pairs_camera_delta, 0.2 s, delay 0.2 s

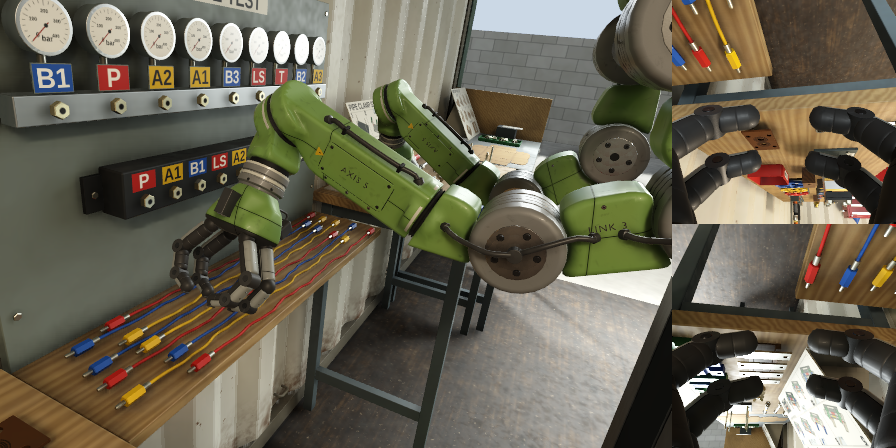R 135 -96 1117, 6 60 79, -96 -19 22, 32, tips 18 -24 130, 18 23 130, -18 23 130, -18 -23 130. L -155 95 541, -39 91 -12, 81 28 -51, 32, tips 18 24 131, 18 -24 131, -18 -24 131, -18 24 131. Base. Camera 452, 10 -93 -36

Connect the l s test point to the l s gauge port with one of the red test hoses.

R: position x=-4 y=+36 z=+14 rotation rx=+0.0 ry=+0.0 rz=+0.0 grip=+1 thumb thumb_x=+0 thumb_y=+0 thumb_z=+0 ring ring_x=+0 ring_y=+0 ring_z=+0 | L: position x=-4 y=+35 z=+14 grip=+1 thumb thumb_x=+0 thumb_y=+0 thumb_z=+0 index index_x=+0 index_y=+0 index_z=+0 middle middle_x=+0 middle_y=+0 middle_z=+0 | base forward=+0 left=+0 turn_left=+0.0
